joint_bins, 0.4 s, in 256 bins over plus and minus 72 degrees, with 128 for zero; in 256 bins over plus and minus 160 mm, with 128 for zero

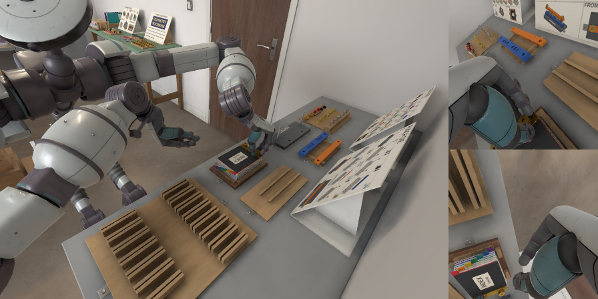R joints 117 21 -75 135 -111 72 81, 497 216 143, 59 74 -33, -56 7 -83, 4, tips 21 41 153, 24 76 154, 9 54 93. L joints 145 68 -109 123 63 -104 119, 656 412 75, 0 1 -100, -37 -93 0, 12, tips 22 -40 153, 33 -72 154, 9 -72 154. Torso joints 278. Base. Camera 948 -196 584, -47 63 -62, 77 64 6

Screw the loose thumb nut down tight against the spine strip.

127 129 127 128 127 127 127 8 128 128 128 128 128 128 128 128 128 128 148 130 133 121 175 50 0 129 119 125 128 132 127 128 132 127 132 128 128 128
